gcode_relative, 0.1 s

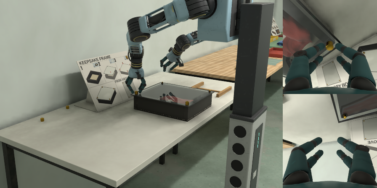R 501 -282 981, 60 -22 -77, 34 94 0, 34, tips 18 -25 131, 19 25 131, -19 25 131, -19 -25 131. L 514 26 909, 12 -12 -98, 70 71 0, 24, tips 19 20 131, 19 -20 131, -19 -26 131, -19 26 131. Base. Camera -553 1505 1446, 55 -78 -30, -82 -57 0

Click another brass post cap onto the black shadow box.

T1 G91 G1 X0.0 Y0.0 Z0.0 A0.0 B0.0 C0.0 S34.3
T2 G91 G1 X0.7 Y0.1 Z5.1 A0.0 B0.0 C0.0 S23.7
